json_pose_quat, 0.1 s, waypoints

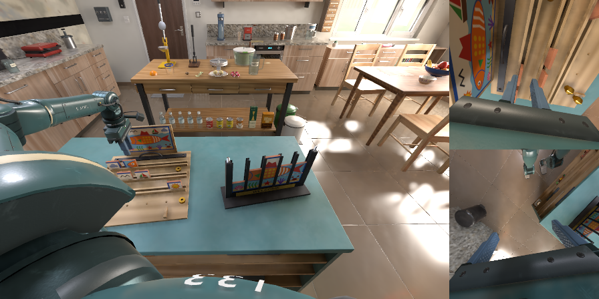R 320 -240 418, 0 0 -100, 0 100 0, 110. L 332 676 123, 0 0 -100, -76 -65 0, 27. Base. Head 34 40. Camera 99 48 583, 63 43 -64, 56 -83 0
{"right": {"position": [0.320, -0.240, 0.418], "rotation": [0.000, 0.000, 1.000, 0.000], "gripper": 0.110}, "left": {"position": [0.332, 0.676, 0.123], "rotation": [0.002, 0.908, -0.419, 0.001], "gripper": 0.027}, "base": [0.000, 0.000, 0.000], "head": [0.599, 0.700]}

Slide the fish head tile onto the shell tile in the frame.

{"right": {"position": [0.319, -0.239, 0.418]}, "left": {"position": [0.327, 0.690, 0.106], "rotation": [-0.002, 0.908, -0.418, 0.002]}, "head": [0.598, 0.700]}
